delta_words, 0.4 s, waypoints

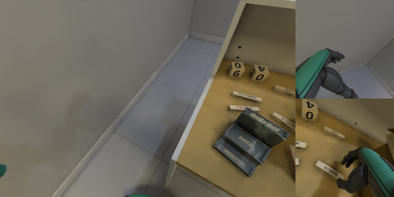R 472 412 219, -3 100 -1, 80 3 59, 38, tips 15 21 124, 23 73 125, 6 74 125, -10 40 66, -22 39 59. L -98 79 411, 66 45 60, 68 -4 -73, 96, tips 15 12 123, 21 -106 124, 4 -106 125, -13 -107 122, -28 -104 102. Base. Head 15 40. Camera 470, -4 78 63, 100 5 0

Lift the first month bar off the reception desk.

R left 1 down 36 near 5 tipnear 1 cw 1 open 1t500500500i500500500m500500500r500500500l500500500 L right 0
